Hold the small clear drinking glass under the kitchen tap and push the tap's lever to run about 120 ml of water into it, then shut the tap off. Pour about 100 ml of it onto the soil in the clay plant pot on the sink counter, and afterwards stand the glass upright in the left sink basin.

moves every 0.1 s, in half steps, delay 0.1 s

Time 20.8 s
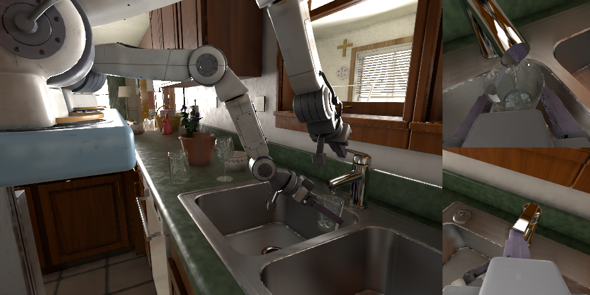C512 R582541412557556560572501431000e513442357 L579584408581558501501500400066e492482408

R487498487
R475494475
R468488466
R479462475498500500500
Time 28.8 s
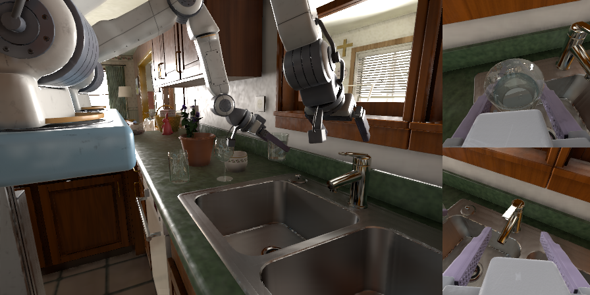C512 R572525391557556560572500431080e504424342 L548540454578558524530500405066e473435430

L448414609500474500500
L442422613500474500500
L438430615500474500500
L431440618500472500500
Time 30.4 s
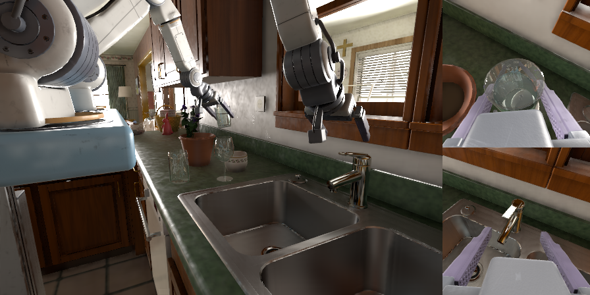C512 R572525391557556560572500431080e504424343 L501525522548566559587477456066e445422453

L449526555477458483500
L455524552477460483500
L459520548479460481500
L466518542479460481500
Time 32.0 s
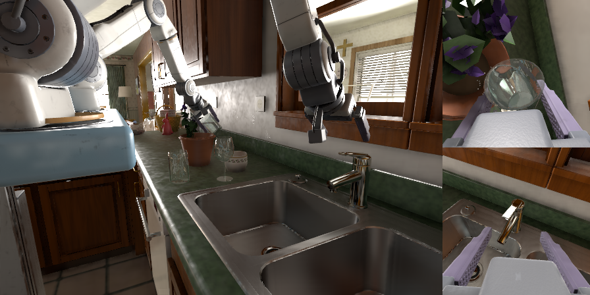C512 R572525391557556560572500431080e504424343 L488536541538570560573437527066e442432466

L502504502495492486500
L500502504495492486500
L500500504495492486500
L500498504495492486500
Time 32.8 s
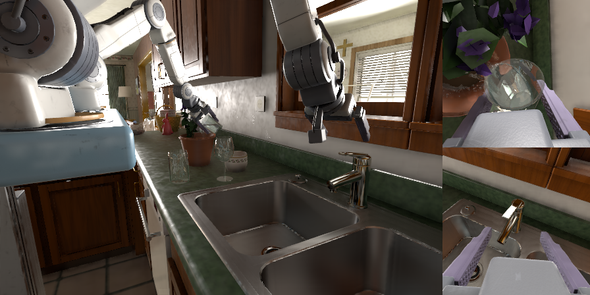C512 R572525391557556560572500431080e504424343 L488537542544567561559428537066e441433468

L500496502495494486500
L500496504495494486500
L500496504497494486500
L500496502497494486500
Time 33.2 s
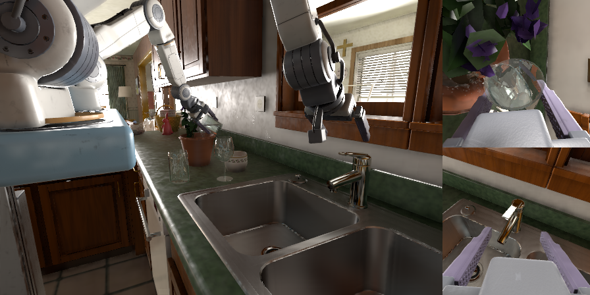C512 R572525391557556560572500431080e504424343 L488536543547564560551424540066e440434469

L498498502497494486500
L498498502497494486500
L498498502497494486500
L498496502497494486500
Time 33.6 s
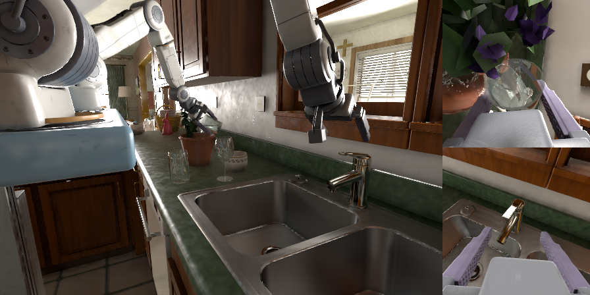C512 R572525391557556560572500431080e504424343 L488536543550561561544421543066e439434470

L500496502497494486500
L500496504497494484500
L500496504497494484500
L498498502499496486500
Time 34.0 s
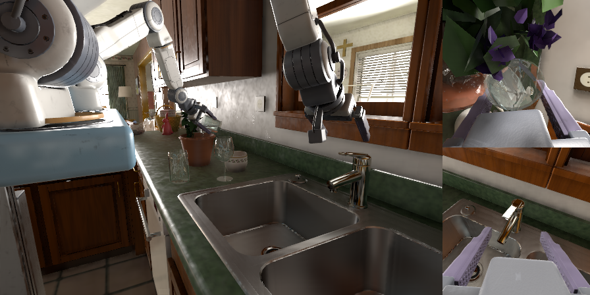C512 R572525391557556560572500431080e504424343 L488536544553558562535419546066e438435471

L498498502499496490500
hold
hold
L500498500500500498500
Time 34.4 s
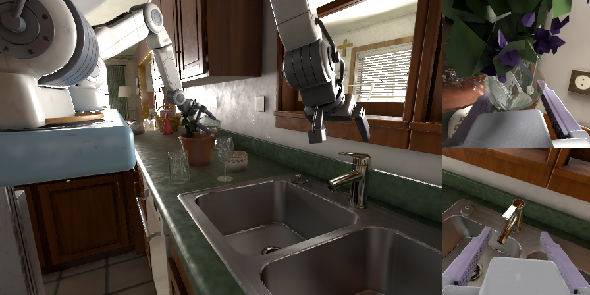C512 R572525391557556560572500431080e504424343 L488535544554556562531418547066e438436471

hold
hold
hold
hold
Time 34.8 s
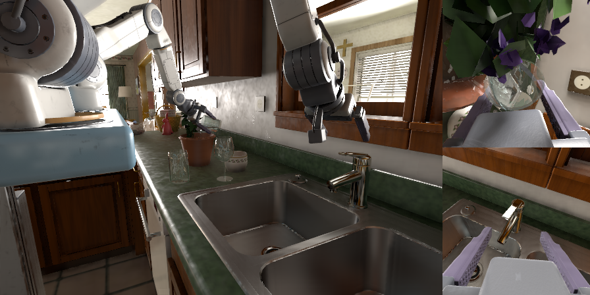C512 R572525391557556560572500431080e504424343 L488535544555556562531417547066e438436471

hold
hold
hold
hold
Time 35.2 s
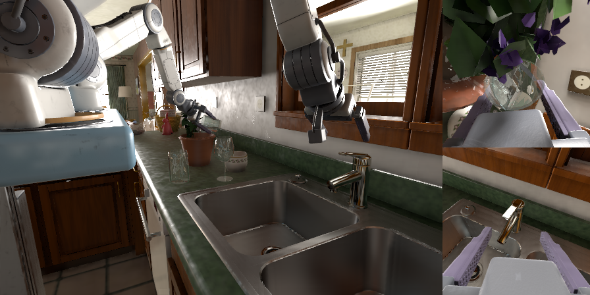C512 R572525391557556560572500431080e504424343 L488535544555556562531417547066e438436471

hold
L500500498502502504500
L502500494503504512500
L507500490505510522500
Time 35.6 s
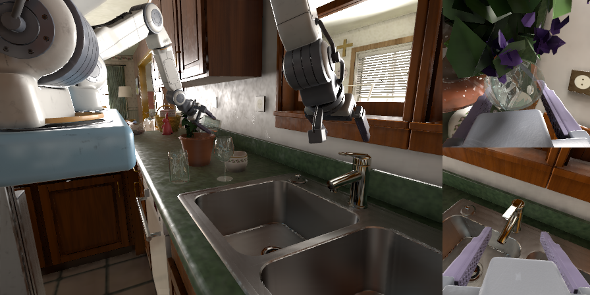C512 R572525391557556560572500431080e504424343 L488536544554557562533418546066e438436471

L509498488506514532500
L511496487510518539500
L511496483512520543500
L513496477514524541500
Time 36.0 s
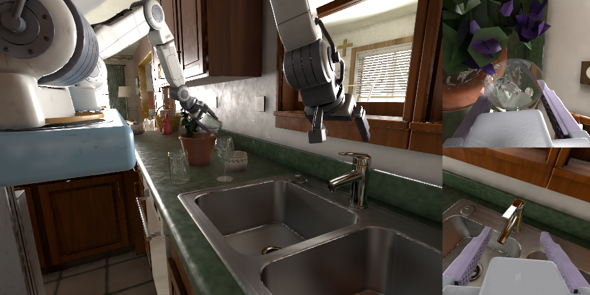C512 R572525391557556560572500431080e504424343 L489535542548564560553424539066e440433468

L514492473516528539500
L514490469516532535500
L514490467518534533500
L514488467518536531500
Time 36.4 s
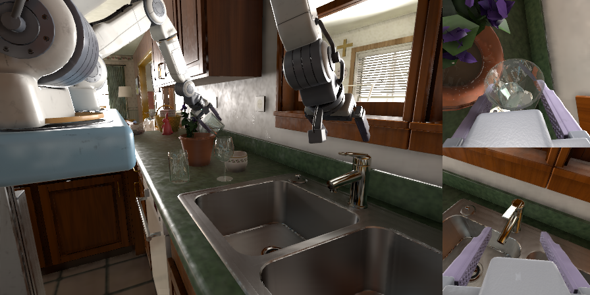C512 R572525391557556560572500431080e504424343 L492534537544568559573435522066e442430464

L516488465518536531500
L516486463518536529500
L520484463521536527500
L524482461521538525500
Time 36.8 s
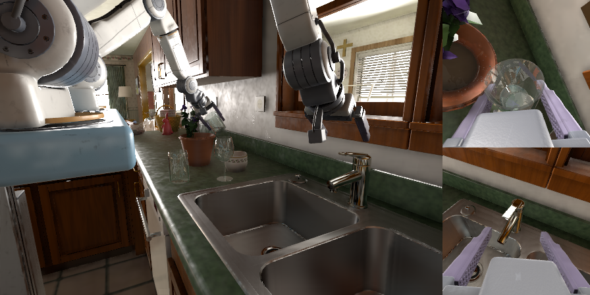C512 R572525391557556560572500431080e504424343 L494532531544569557585447499066e444427460

L528480461523538525500
L534478462523538523500
L538478460525538521500
L544474460525538519500
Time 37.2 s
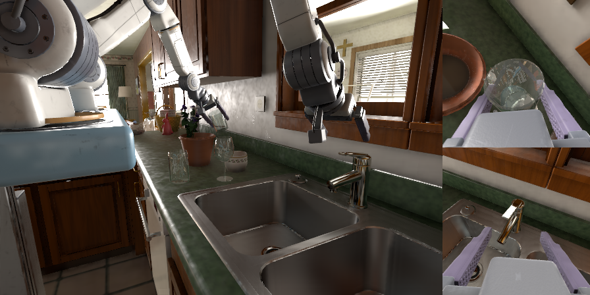C512 R572525391557556560572500431080e504424343 L500529525547568556588461474066e445425456

L548472459527538518500
L554472457527538516500
L557470455527540516500
L561472451527540514500
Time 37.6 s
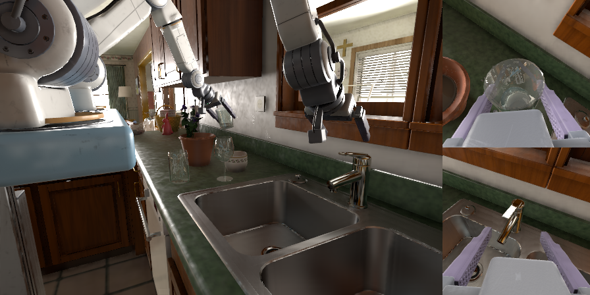C512 R572525391557556560572500431080e504424343 L508525518552564556583475450066e447423452

L563474445527540514500
L568482438527540512500
L572488428525542511500
L579498412522542509500
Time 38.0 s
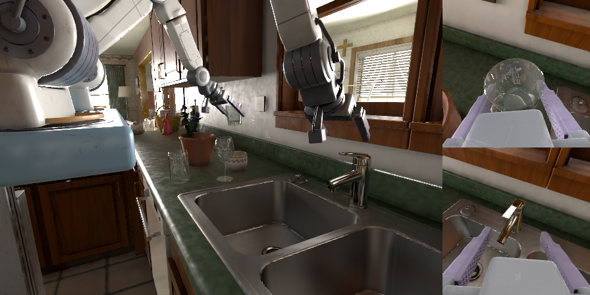C512 R572525391557556560572500431080e504424343 L519521509560560552571490430066e451422447

L584510400518540507500
L586524391514536505500
L582536386508532502500
L574552386504528500500
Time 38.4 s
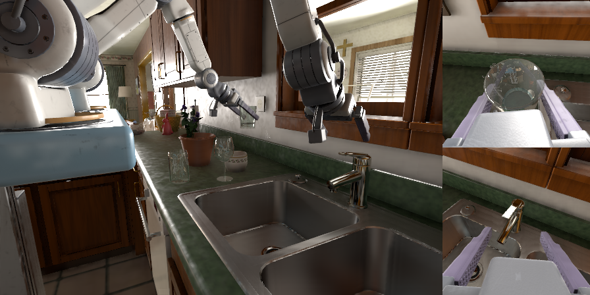C512 R572525391557556560572500431080e504424343 L533524492568558544555499416066e458424442

L568568390502526500500
L560584399500522500500
L551598407500520500500
L541610416500516500500
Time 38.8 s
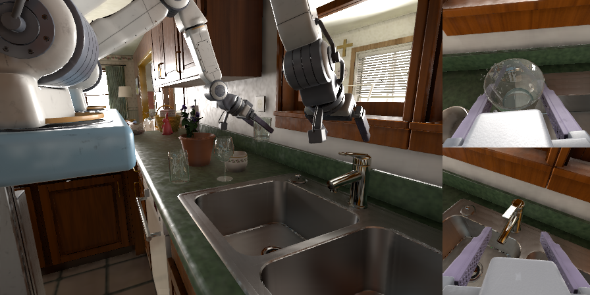C512 R572525391557556560572500431080e504424343 L543537475573558535543500410066e469433439

L534618424500516500500
L528624431500514500500
L523626439500512500500
L517630445500510500500
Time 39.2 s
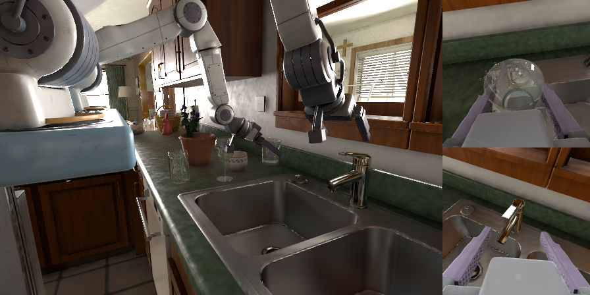C512 R572525391557556560572500431080e504423343 L549557464576558529536500407066e480450437

L515632449500510500500
L513634453500508500500
L513636453500508500500
L511634455500508500500
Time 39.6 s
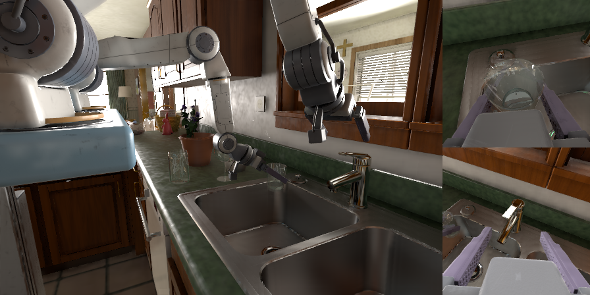C512 R572525391557556560572500431080e504423343 L552579455577558525531500405066e487470434

L510632457498508500500
L508626464
L505620474500504500500
L501608484
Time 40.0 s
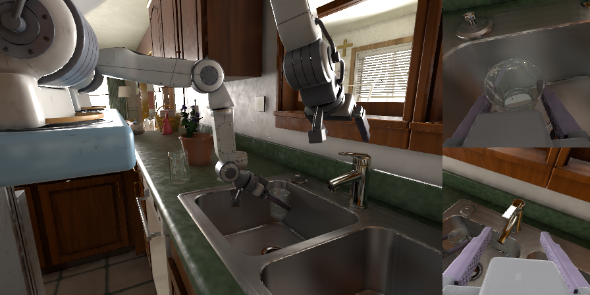C512 R572525391557556560572500431080e504424343 L553600449578558522527500404066e489491431

L498592494500502500500
L498570498
L498548500
L500526500
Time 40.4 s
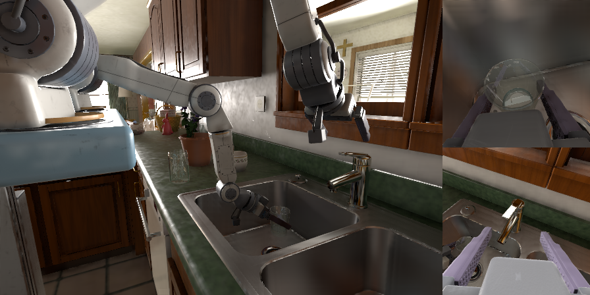C512 R572525391557556560572500431080e504423343 L553613448578558522527500404066e486505430

hold
hold
hold
hold
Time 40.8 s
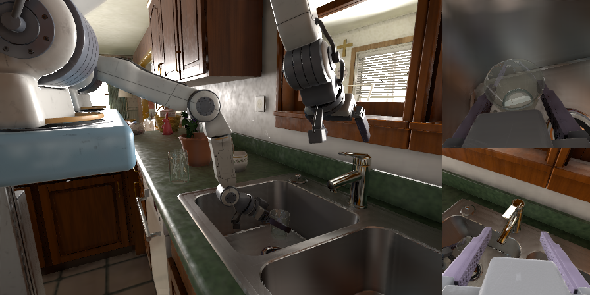C512 R572525391557556560572500431080e504424343 L553615448578558522527500404066e486507430

L500502500
L500506500
L498510500
L498512500
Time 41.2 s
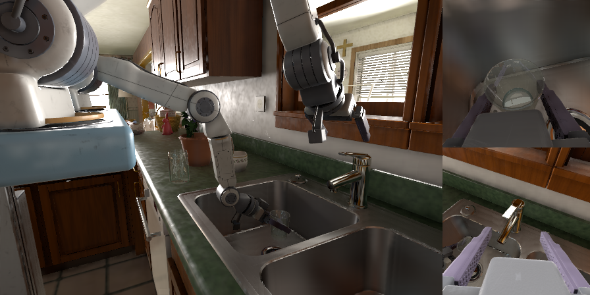C512 R572525391557556560572500431080e504424343 L553616448578558522527500404066e486508430

L498514500
L500514500
L498500500
hold
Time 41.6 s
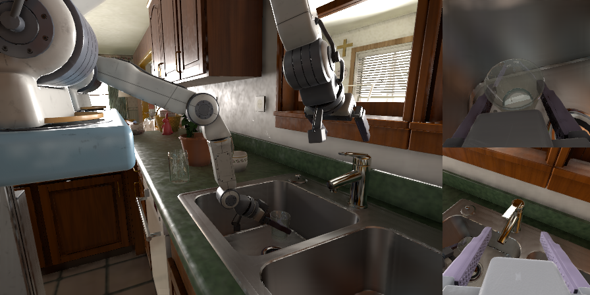C512 R572525390557556560572500431080e504423343 L554616449579557522527500404066e485509430

hold
hold
hold
hold
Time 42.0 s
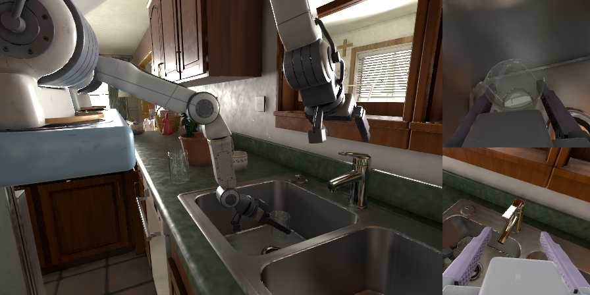C512 R572525391557556560572500431080e504424343 L553616449579558522527500404066e485508430

L500500500500500500514
hold
hold
hold
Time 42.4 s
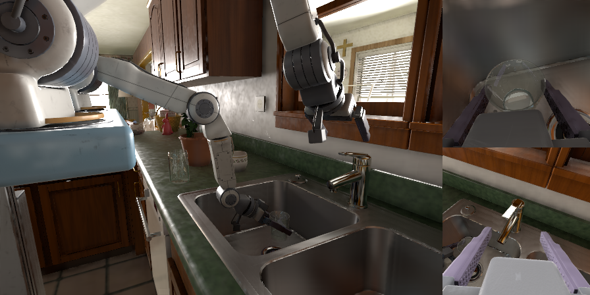C512 R572525391557556560572500431080e504424343 L553616449579558522527500404080e485508430

hold
hold
L498498498
L492492498
